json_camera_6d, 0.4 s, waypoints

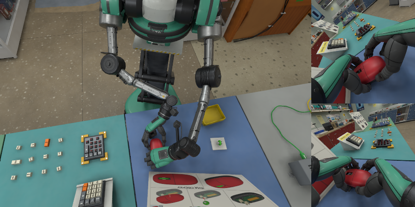R 2 195 798, 13 97 22, -98 16 -11, 53, tips 15 13 125, 24 80 125, 6 81 125, -10 43 56, -22 42 51. L 7 246 795, -6 44 90, 98 -14 13, 56, tips 15 -9 124, 21 -81 126, 4 -79 125, -12 -74 122, -27 -76 109. Base. Camera 1670, 3 -48 -88
{"right": {"position": [0.002, 0.195, 0.798], "rotation": [0.137, 0.202, -0.970, -0.981, 0.161, -0.106], "gripper": 0.053, "thumb": [0.015, 0.013, 0.125], "index": [0.024, 0.080, 0.125], "middle": [0.006, 0.081, 0.125], "ring": [-0.010, 0.043, 0.056], "little": [-0.022, 0.042, 0.051]}, "left": {"position": [0.007, 0.246, 0.795], "rotation": [-0.182, -0.889, 0.420, 0.982, -0.138, 0.133], "gripper": 0.056, "thumb": [0.015, -0.009, 0.124], "index": [0.021, -0.081, 0.126], "middle": [0.004, -0.079, 0.125], "ring": [-0.012, -0.074, 0.122], "little": [-0.027, -0.076, 0.109]}, "base": [0.000, 0.000, 0.000]}

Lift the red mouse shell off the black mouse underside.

{"right": {"position": [0.002, 0.191, 0.792], "rotation": [0.136, 0.200, -0.970, -0.982, 0.159, -0.105], "gripper": 0.038, "thumb": [0.017, 0.042, 0.118], "index": [0.023, 0.065, 0.123], "middle": [0.005, 0.066, 0.122], "ring": [-0.010, 0.043, 0.056], "little": [-0.021, 0.041, 0.052]}, "left": {"position": [0.009, 0.230, 0.766], "rotation": [-0.182, -0.890, 0.419, 0.981, -0.138, 0.133], "gripper": 0.082, "thumb": [0.015, 0.002, 0.124], "index": [0.021, -0.094, 0.126], "middle": [0.004, -0.095, 0.125], "ring": [-0.012, -0.094, 0.122], "little": [-0.027, -0.094, 0.108]}, "base": [0.000, 0.000, 0.000]}
